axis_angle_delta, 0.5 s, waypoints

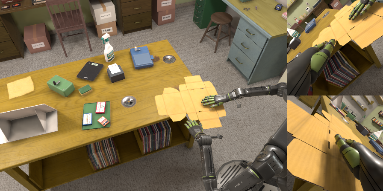R 530 -118 731, 24 23 -94, 67 67 33, 28, tips 56 104 74, 26 140 101, 4 154 102, -17 145 97, -39 123 85. L 442 237 836, 12 -9 -99, -81 57 -15, 30, tips 55 -104 75, 27 -144 97, 4 -153 102, -17 -145 97, -40 -122 85. Base. Camera 111 964 2125, 49 -43 -76, -69 -73 -3

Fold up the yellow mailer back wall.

right position: -0.1 0.0 -3.0; rotation: -0.67 -0.67 -0.33 0.2; gripper: 2.8; thumb: 0.0 0.0 0.0; index: 0.0 0.3 -0.4; middle: 0.0 0.0 0.0; ring: 0.0 -0.1 0.1; little: 0.0 0.0 0.0
left position: -0.1 0.0 0.0; gripper: 2.9; thumb: 0.0 0.0 0.0; index: 0.0 0.0 0.0; middle: 0.0 0.0 0.0; ring: 0.0 0.1 0.1; little: 0.0 0.0 0.0
base: 0.0 0.0 0.0
